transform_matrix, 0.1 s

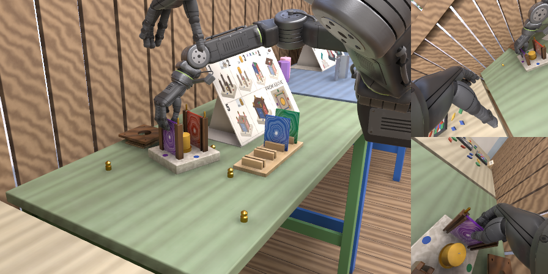R 619 48 111, 1 1 -100, 44 90 1, 5, tips 13 30 106, 20 48 105, 6 48 106, -8 35 49, -18 34 44. L 422 320 384, 0 0 -100, -100 10 0, 81, tips 13 10 103, 18 -89 104, 3 -90 105, -11 -90 102, -24 -88 86. Base. Camera 30 973 502, 43 -83 -36, -89 -46 -1
right matrix: -0.898 0.439 0.014 0.619 0.439 0.898 0.006 0.048 -0.010 0.012 -1.000 0.111; gripper: 0.005; thumb: 0.013 0.030 0.106; index: 0.020 0.048 0.105; middle: 0.006 0.048 0.106; ring: -0.008 0.035 0.049; little: -0.018 0.034 0.044
left matrix: -0.098 -0.995 -0.003 0.422 -0.995 0.098 0.000 0.320 0.000 0.003 -1.000 0.384; gripper: 0.081; thumb: 0.013 0.010 0.103; index: 0.018 -0.089 0.104; middle: 0.003 -0.090 0.105; ring: -0.011 -0.090 0.102; little: -0.024 -0.088 0.086
base: 0.000 0.000 0.000

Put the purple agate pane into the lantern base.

right matrix: -0.898 0.439 0.013 0.618 0.440 0.898 0.007 0.048 -0.008 0.012 -1.000 0.111; gripper: 0.015; thumb: 0.013 0.023 0.106; index: 0.020 0.055 0.105; middle: 0.006 0.054 0.106; ring: -0.008 0.035 0.051; little: -0.017 0.034 0.044
